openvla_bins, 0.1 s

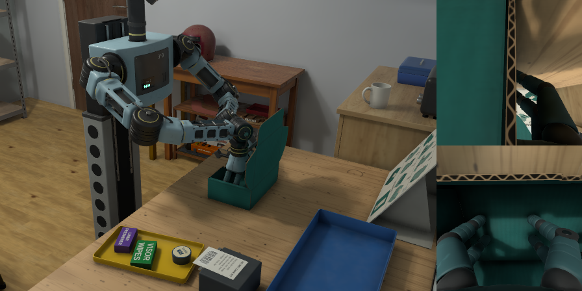R 66 148 1553, -2 91 42, 49 -36 80, 62, tips 19 -43 131, 19 35 131, -19 40 131, -19 -40 131. L 165 79 1656, 63 77 -5, 49 -35 80, 4, tips 19 7 130, 19 -13 127, -19 -13 130, -19 8 131. Base. Camera 798, 3 -91 -42

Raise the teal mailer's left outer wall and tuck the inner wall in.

128 128 128 128 128 128 155 128 128 128 128 128 128 128 128 128 128 128 128 128 128 128 128 128 128 0 127 129 128 128 128 128 128 128 128 128 129 128 128 128 128
